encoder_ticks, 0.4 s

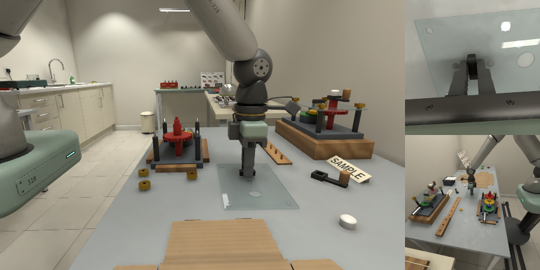R joints 3 43 8 99 -9 39 13, 578 27 817, 0 0 -100, -6 -100 0, 12. Torso joints 492. Base. Camera 451 -409 1029, 5 96 -28, 100 -6 -1
2087,2533,2144,3173,1947,2494,2194,12,492,0,0,2048

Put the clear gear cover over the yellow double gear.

2089,2522,2146,3174,1949,2504,2193,0,492,0,0,2048
